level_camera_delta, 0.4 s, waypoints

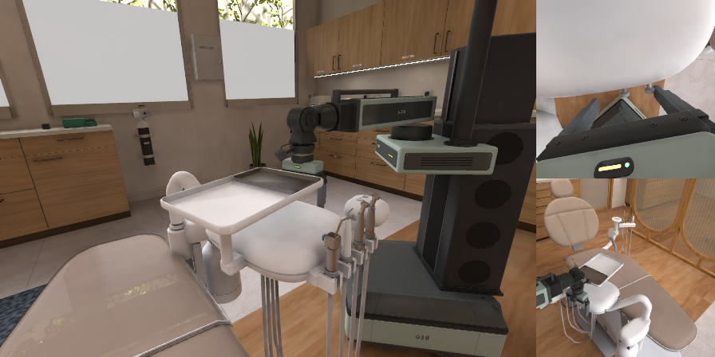R 90 304 694, 0 100 0, -77 0 64, 110. Camera 1016, -1 29 96, 100 4 0

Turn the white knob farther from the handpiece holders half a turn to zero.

R501496498500500500500
